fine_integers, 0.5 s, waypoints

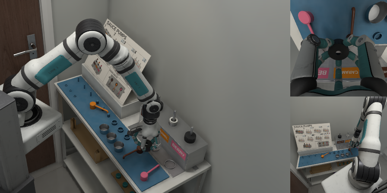R 428 -360 107, 0 0 -100, 97 25 0, 46, tips 0 -31 145, 29 -10 145, 18 25 145, -18 25 145, -30 -10 145. Base. Camera -564 -906 1330, 66 39 -64, 57 -82 9
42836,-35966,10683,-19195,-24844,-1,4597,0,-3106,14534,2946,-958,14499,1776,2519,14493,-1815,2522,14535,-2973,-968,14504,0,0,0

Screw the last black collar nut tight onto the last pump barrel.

46892,-36761,16381,-11502,-29266,50,3112,0,-1730,13909,1145,-359,13639,704,931,13693,-616,879,13633,-1116,-383,13631,-4,18,0
